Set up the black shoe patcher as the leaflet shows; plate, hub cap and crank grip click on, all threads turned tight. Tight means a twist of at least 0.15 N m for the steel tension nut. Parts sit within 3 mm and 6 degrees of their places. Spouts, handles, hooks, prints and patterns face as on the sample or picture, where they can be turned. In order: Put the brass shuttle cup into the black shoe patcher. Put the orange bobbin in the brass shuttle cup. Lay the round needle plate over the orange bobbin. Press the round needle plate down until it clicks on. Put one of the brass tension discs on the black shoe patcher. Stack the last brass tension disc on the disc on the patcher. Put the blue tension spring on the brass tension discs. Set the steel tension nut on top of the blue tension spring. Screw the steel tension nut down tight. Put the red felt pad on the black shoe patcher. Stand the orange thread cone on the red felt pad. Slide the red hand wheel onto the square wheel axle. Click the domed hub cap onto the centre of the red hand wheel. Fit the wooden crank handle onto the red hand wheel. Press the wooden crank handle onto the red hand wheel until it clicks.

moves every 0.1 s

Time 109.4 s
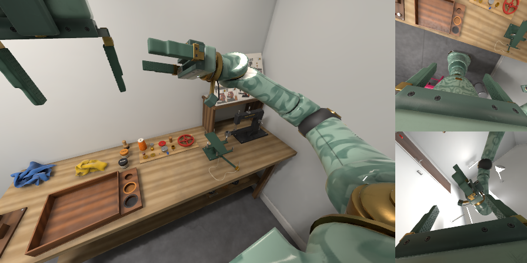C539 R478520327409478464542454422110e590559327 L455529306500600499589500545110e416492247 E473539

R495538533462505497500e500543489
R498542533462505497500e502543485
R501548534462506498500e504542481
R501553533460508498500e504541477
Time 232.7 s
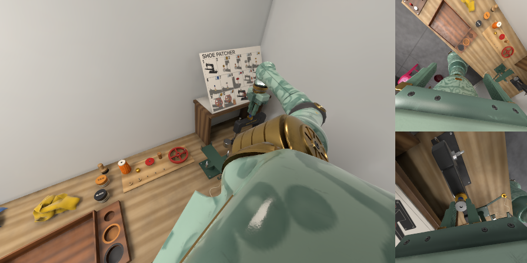C542 R579610405499600498525498403023e589565334 L421528267500600500550500586110e420491197 E440542

R501499500499540499500
R501499500499518499500
hold
hold
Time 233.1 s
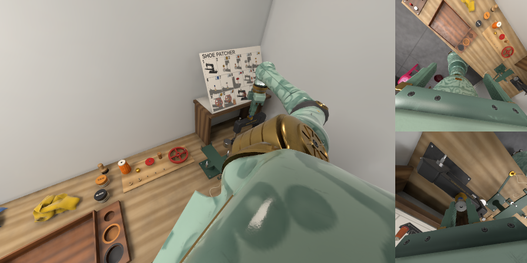C542 R579610404499600498488498401023e589564334 L421528267500600500550500586110e420491197 E440542

R501499500499499500512
hold
hold
R500500500
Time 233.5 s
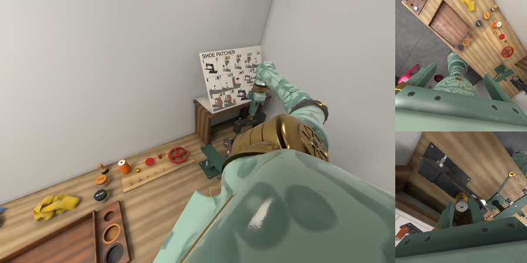C542 R579610405499600498489497401035e589564334 L421528267500600500550500586110e420491197 E440542

R500500500500495500500
R500500499501475500500
R500500499501455501500
R500500500501446501500
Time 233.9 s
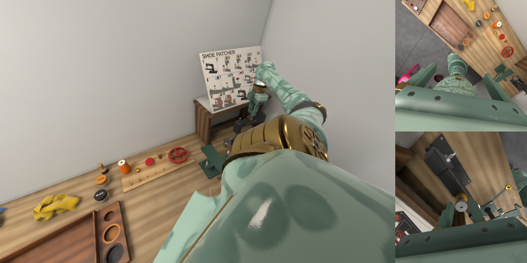C542 R579610405500600498515498401035e588565334 L421528267500600500550500586110e420491197 E440542

R500500500501445501500
R500500499501446501500
R500500499501446501500e494511501
R500500499501445501500
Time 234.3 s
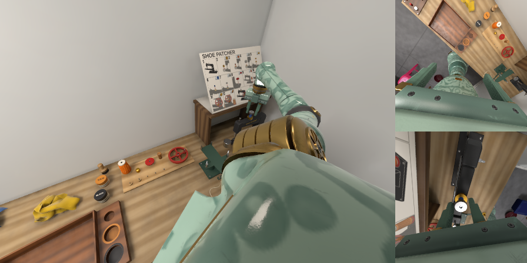C542 R579610405499600498583499445035e586569335 L421528267500600500550500586110e420491197 E440542

R500499500501445501500
R500499500501445501500
R500500499501446501500
R500500499501446501500
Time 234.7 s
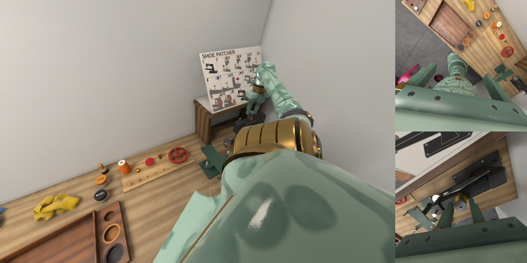C542 R579610405499600498597501525035e584573335 L420529267500600500550500586110e420491197 E440542

R500500500501445501500
R500500500501445501500
R500500500501446501500e500499501
R500499500502446501500
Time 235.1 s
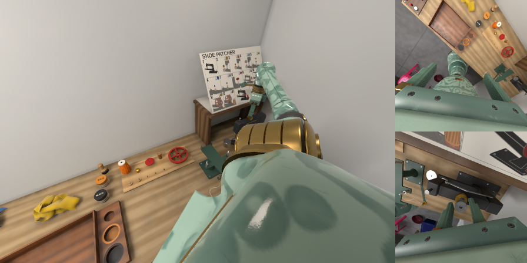C542 R579610405499600497536503593035e583574336 L420529267500600500550500586110e420491197 E440542

R501499499502445501500e502499499
R500500499501445501500
R500499500501446501500e501498500
R500499500501446501500
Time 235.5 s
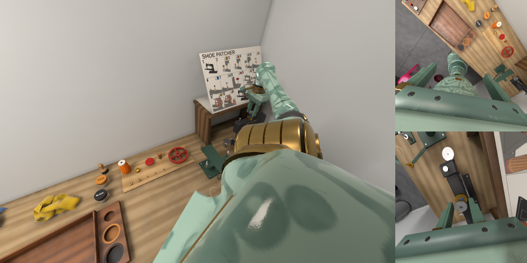C542 R579610405499600497455502589035e583574336 L421529267500600500550500586110e420491197 E440542

R500499500502445501500e502499499
R500500500502445502500
R501500499501446501500e500500500
R500500499501446501500
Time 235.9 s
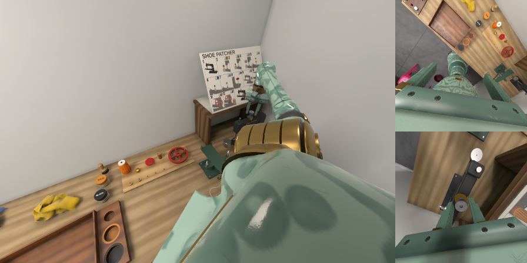C542 R580610405499600498404500527035e583574336 L421528267500600500550500586110e420491197 E440542

R500499500501451501500e502497500
R500499500501471501500
R500499500501490500500
hold
